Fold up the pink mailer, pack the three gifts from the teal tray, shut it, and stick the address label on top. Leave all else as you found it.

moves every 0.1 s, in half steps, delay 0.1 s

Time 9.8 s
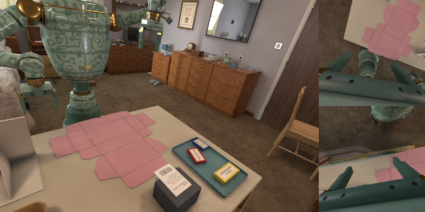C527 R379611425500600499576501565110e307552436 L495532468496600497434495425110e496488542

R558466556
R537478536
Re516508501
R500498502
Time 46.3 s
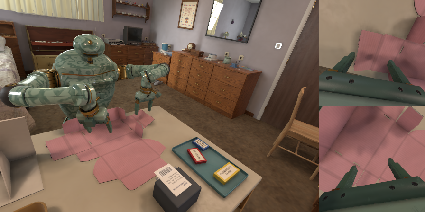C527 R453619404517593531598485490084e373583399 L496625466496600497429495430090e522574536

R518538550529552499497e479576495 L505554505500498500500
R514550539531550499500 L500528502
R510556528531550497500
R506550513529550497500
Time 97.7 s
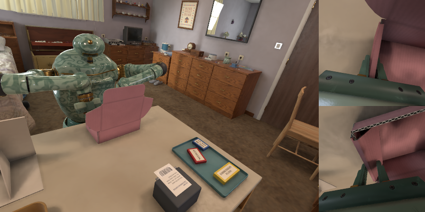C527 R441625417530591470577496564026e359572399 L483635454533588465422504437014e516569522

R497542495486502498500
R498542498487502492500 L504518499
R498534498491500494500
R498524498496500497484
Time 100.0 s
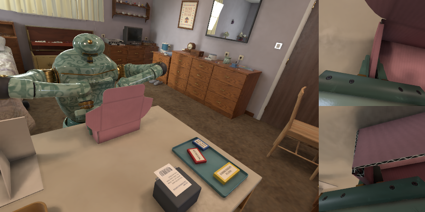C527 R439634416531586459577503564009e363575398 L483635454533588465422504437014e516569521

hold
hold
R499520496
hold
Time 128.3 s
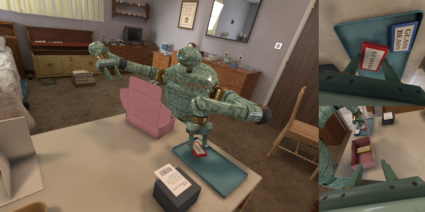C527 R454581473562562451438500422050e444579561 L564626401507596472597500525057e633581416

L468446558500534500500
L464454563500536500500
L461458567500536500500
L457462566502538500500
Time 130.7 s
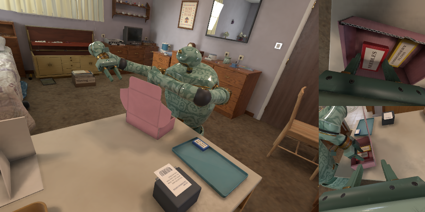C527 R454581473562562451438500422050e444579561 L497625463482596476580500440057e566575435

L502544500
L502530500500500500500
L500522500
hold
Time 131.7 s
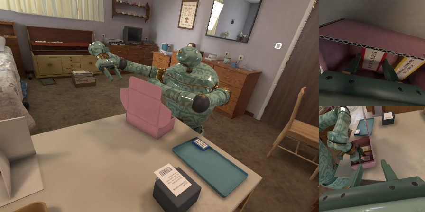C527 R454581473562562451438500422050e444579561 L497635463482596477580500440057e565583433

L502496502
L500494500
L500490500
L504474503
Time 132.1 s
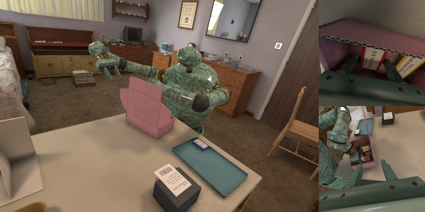C527 R454581473562562451438500422050e444579561 L497635463482596477580500440071e565583433

L505452507
L505426509
L509408508
L527406494
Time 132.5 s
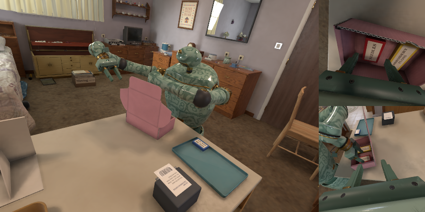C527 R454581473562562451438500422050e444579561 L498623464482596477580500440071e566577434

L548416479
L567442464
L578464454500500500503e574488455
L586484447
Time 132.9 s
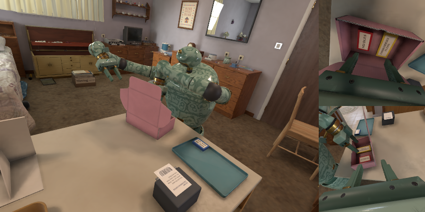C527 R454581473562562451438500422050e444579561 L509607459482595476580500440072e575566431

L586496445500500498500
L586500445500504498500
L588500443500508498506
L590502444500510498500
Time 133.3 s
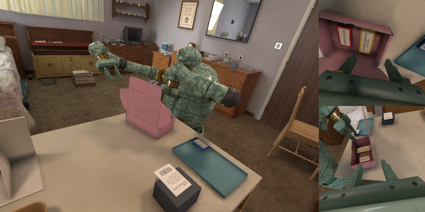C527 R454581473562562451438500422050e444579561 L527606447481595477578501438080e594567421

L588502445500510498503
L588502445500510498500
L588506445500510498503
L588512445500510500500
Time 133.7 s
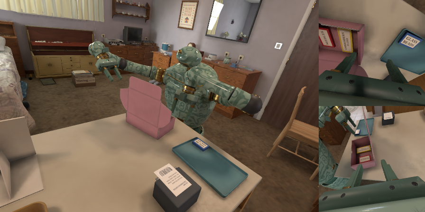C527 R454581473562562451438500422050e444579561 L545606435480596479573500432086e617570417

L589518448500510498500
L589524452500510498500
L584532455500510500500
L575548459500510500500
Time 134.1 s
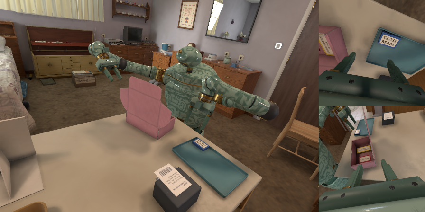C527 R454581473562562451438500422050e444579561 L564611424478596481568501426086e642576419

L562562467498510498503
L540560480498508498500
L520546491500504500500
L507526497500502500500
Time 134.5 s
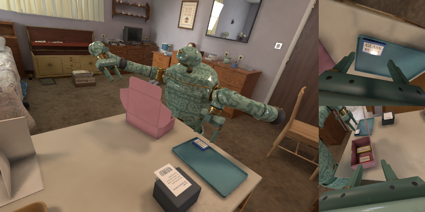C527 R454581473562562451438500422050e444579561 L575623418477596482563500422089e658585425

L502508500
hold
hold
L500514498
L501530496
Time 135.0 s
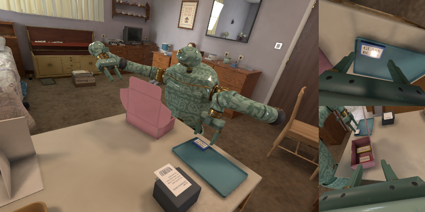C527 R454581473562562451438500422050e444579561 L575625417477596482562500422089e659586426

L503530496
L502522500
L500518502
L500516502
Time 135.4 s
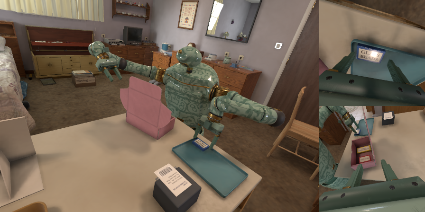C527 R454581473562562451438500422050e444579561 L576631417477596482562500422089e660588427

L502514498
L505512497500500500493
L505508497
L505504497
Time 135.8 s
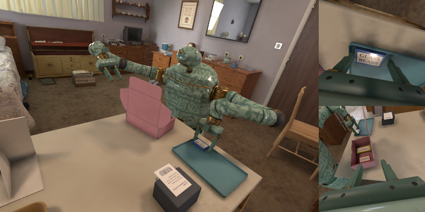C527 R454581473562562451438500422050e444579561 L576634416477596482562500422088e660589427

L502500498500500500493
L502498500
L502498500500500500493
hold
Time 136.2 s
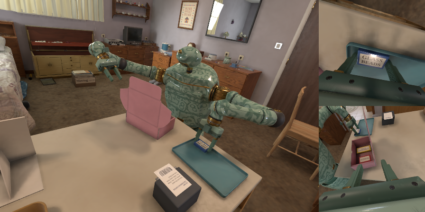C527 R454581473562562451438500422050e444579561 L576635416477596482562500422075e661589427

L500498502500500500493
L500498502500500500504
hold
hold
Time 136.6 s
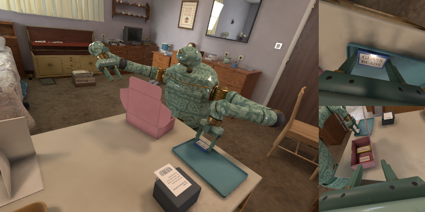C527 R454581473562562451438500422050e444579561 L576635416477596482562500422075e661589427

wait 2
L499474504
L495448507500498500500
L475428514500494500500
L454422521500488500500
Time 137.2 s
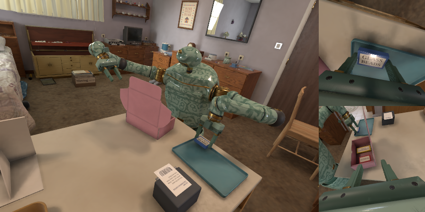C527 R454581473562562451438500422050e444579561 L575628417477596482563500422075e660588427

L433428526500484500500e415454462
L422438530498486500500
L416446533498486500500
L413454537500486500500
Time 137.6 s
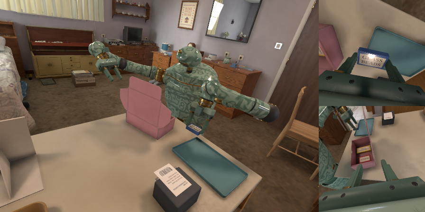C527 R454581473562562451438500422050e444579561 L561613422480596479571500430075e643579419

L410464542500486500500
L411472548500486502500
L412482553500488502500
L414490557500492502500
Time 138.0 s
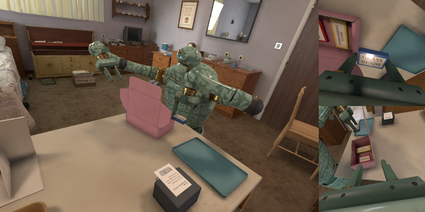C527 R454581473562562451438500422050e444579561 L541606432482596477578500438075e619571416

L415496559
L417504560
L422526554500500502500
L434550544
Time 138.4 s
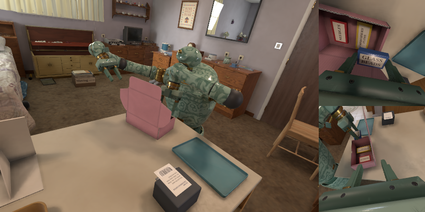C527 R454581473562562451438500422050e444579561 L523607445483596477580499440075e596567420

L455576527
L478590511
L493578503
L500558500
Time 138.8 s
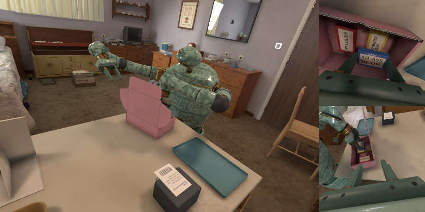C527 R454581473562562451438500422050e444579561 L514623450483596477580500440075e584576423

L502536500
L502524498
hold
L502502500
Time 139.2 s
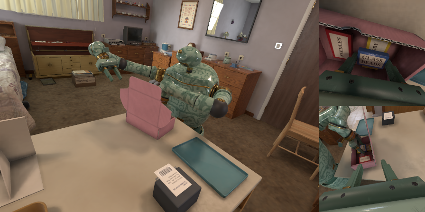C527 R454581473562562451438500422050e444579561 L514631449482596477580500440075e584582422

hold
hold
L500498500500500500514
hold
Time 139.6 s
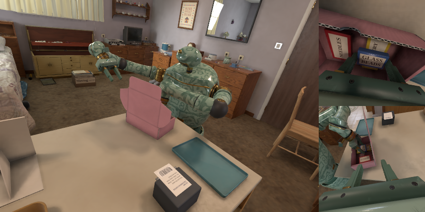C527 R454581473562562451438500422050e444579561 L514631449482596477580500440075e584582421

L502494502
L502490502
L504474503
L503452505
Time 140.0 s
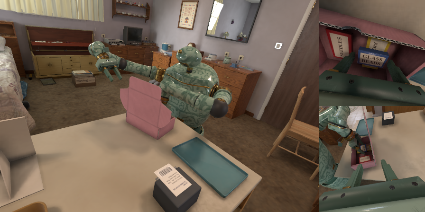C527 R454581473562562451438500422050e444579561 L514629449482596477580500440089e584581422

L505426509
L511412510500502500496
L526430504499520508500
L541458496497538516496
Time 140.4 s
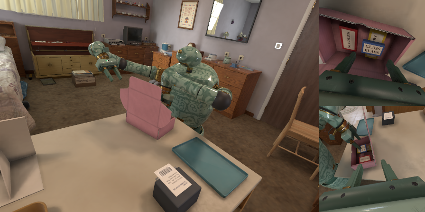C527 R454581473562562451438500422050e444579561 L516614451481595477578501438085e585572423

L548474490497546520500
L547476487499546520497
L545474483499546520500
L545476475496546522496
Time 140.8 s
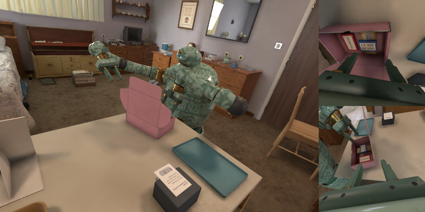C527 R454581473562562451438500422050e444579561 L526608449460591485553509415078e602574417

L540476466496546522500
L537476461499546520496
L535478461499546520500
L533478461497546520496
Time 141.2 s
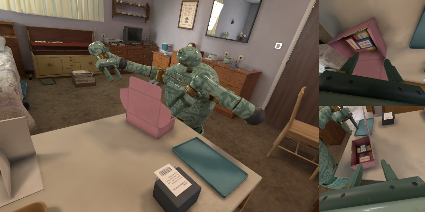C527 R454581473562562451438500422050e444579561 L534602441444583500519513403070e624582414

L532476463496546522500
R502498498 L530474462498546522497
R511504484498498500500 L526472462498548522500
R523510467498496500495 L519470458496548522500
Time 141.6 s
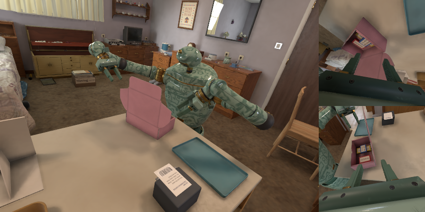C527 R454581472562562451438500422050e444579561 L541597433435574519483511402063e640589417

R546516455 L501466454497546520500
R565518448500498500492 L487464453497546520500
R571518447 L477464454497540518500
R571518449 L473466453497532516500
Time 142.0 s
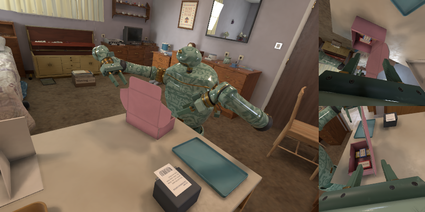C527 R465585462563562453440500420050e444580554 L541590423435564541450504414063e639591417

R557512461 L473470455496518510500
R541508472498500498460 L471474455
R520502487498500498460 L467482454498500500500
R507500495500500500488 L461490453
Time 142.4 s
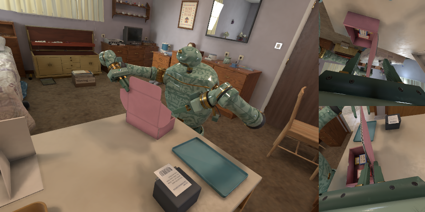C527 R476587454563561453440500420003e445582547 L534584412437561548440500420063e627587414

L458500459
R502500500 L455508466
L456524481
L460540496
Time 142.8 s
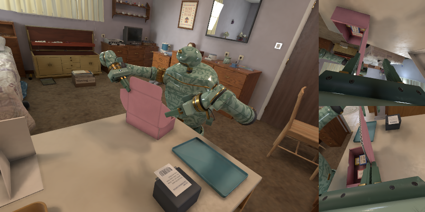C527 R476587453563561453440500420002e445582546 L525585404437561548440500420063e615583414

L468550511
L476548522
L497538530
L519524535
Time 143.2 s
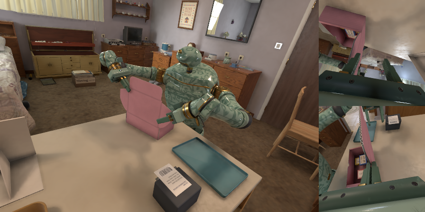C527 R476587453563561453440500420002e445582546 L519595407437562547440500420063e611588414

L524512540
L519504546
L508500552
R500500500500504500500 L495500554
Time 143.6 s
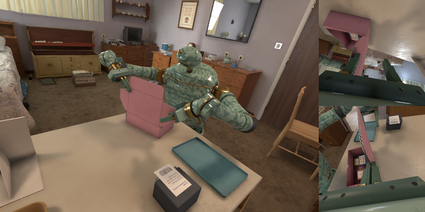C527 R476587453564561454441500419003e445582546 L523597415437562547440500420062e619593414

R500500498 L478498551
L464498547
L457498540
L456498535
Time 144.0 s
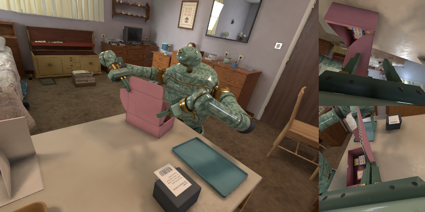C527 R476587453564561453441500419003e445582546 L518598425437562547440500420063e618595414

L461498526
L471498516500500500460
L485500508500500500460
L493500503500498502460
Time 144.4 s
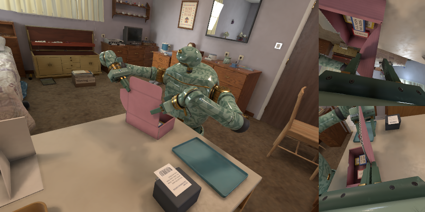C527 R476587453563561452440500420002e445582547 L511597430438562548439500421042e611594414

L498500500500498502473
L500498502
hold
hold
hold
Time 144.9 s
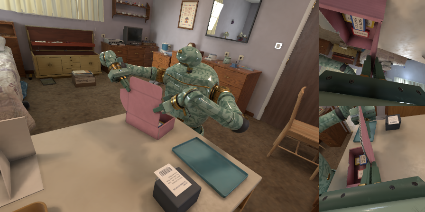C527 R476587453563561452440500420002e445583547 L511598430437561547440500420007e610595414

R502500502500500500540 L498498502
R495498503500500500540
R467484515500502500540
R435470526500502500527
R418466529
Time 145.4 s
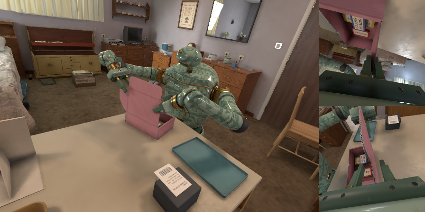C527 R473586454563561452440500420044e445582547 L510598430437561547440500420007e610595414

R418474517
R429502491
R446534469500500502500
R475564470
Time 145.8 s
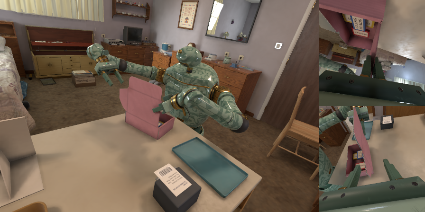C527 R456582457563561452440500420062e446578546 L510597430437561547440500420007e610595414

R502578486
R518562511
R528534529
R535512536
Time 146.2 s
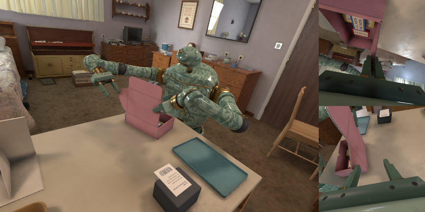C527 R455597454563561452440500420062e445585546 L510598430437561547440500420007e610595414

R541504533
R547500522e495502532
R553498511
R554498494
